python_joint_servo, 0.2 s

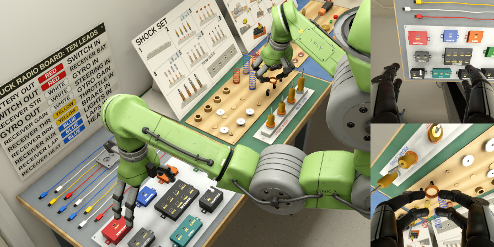R joints 11 -18 47 83 133 121 72, 488 -304 89, 22 -15 -96, 59 81 1, 21, tips 18 -19 131, 18 18 131, -18 13 129, -18 -14 129. L joints 16 -19 77 53 122 145 -164, 472 311 152, 0 0 -100, 0 -100 0, 126, tips 18 74 147, 18 -74 147, -18 -74 147, -18 74 147. Torso joints 812. Base. Camera 3 664 910, 49 -54 -69, -79 -61 -8
right.servo_j([0.194, -0.311, 0.818, 1.444, 2.316, 2.105, 1.261])
right.gripper.move(0.021)
right.move_thumb(0.018, -0.019, 0.131)
right.move_index(0.018, 0.018, 0.131)
right.move_middle(-0.018, 0.013, 0.129)
right.move_ring(-0.018, -0.014, 0.129)
left.servo_j([0.284, -0.325, 1.347, 0.923, 2.135, 2.532, -2.863])
left.gripper.move(0.126)
left.move_thumb(0.018, 0.074, 0.147)
left.move_index(0.018, -0.074, 0.147)
left.move_middle(-0.018, -0.074, 0.147)
left.move_ring(-0.018, 0.074, 0.147)
torso.move(0.812)
base.move(0.000, 0.000, 0.000)

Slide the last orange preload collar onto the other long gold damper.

right.servo_j([0.291, -0.398, 0.919, 1.503, 2.241, 2.232, 1.153])
right.gripper.move(0.018)
right.move_thumb(0.018, -0.018, 0.130)
right.move_index(0.018, 0.016, 0.130)
right.move_middle(-0.018, 0.014, 0.129)
right.move_ring(-0.018, -0.015, 0.130)
left.servo_j([0.283, -0.322, 1.345, 0.923, 2.135, 2.531, -2.861])
